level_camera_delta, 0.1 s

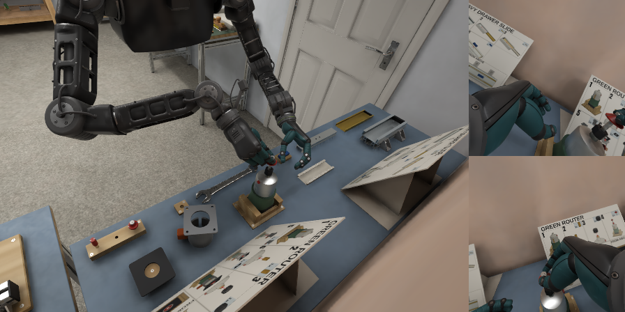R 136 457 460, 73 68 8, 15 -4 -99, 2, tips 16 33 124, 16 57 126, 6 44 66, -10 42 59. L 224 541 532, -35 47 -81, -91 1 40, 30, tips 15 -24 125, 21 -69 125, 4 -69 125, -12 -70 122. Camera 695, 6 71 71, 100 -9 0

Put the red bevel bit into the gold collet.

R500512500500500500498t501506499i501495498m500500500r500500500 L500500500500500500499t500500500i500500500m500501500r500500500
